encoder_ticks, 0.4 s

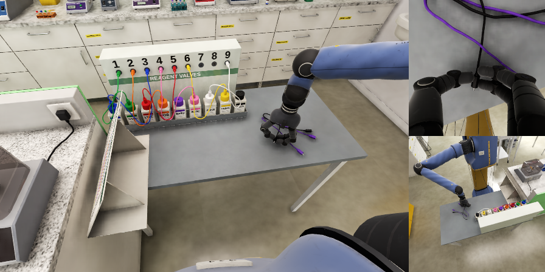R joints 103 70 -122 119 -71 -5 -95, 578 -470 826, -1 0 -100, -61 -79 0, 6, tips 0 -17 158, 15 10 160, -15 13 160. Torso joints 694. Base. Camera 129 -28 1505, 62 -16 -77, -25 -97 0
3225,2839,658,3405,1241,1987,970,6,0,-17,158,15,10,160,-15,13,160,694,0,0,2048

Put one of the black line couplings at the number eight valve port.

3227,2838,661,3404,1237,1990,970,0,0,-9,154,15,4,156,-15,5,157,694,0,0,2048
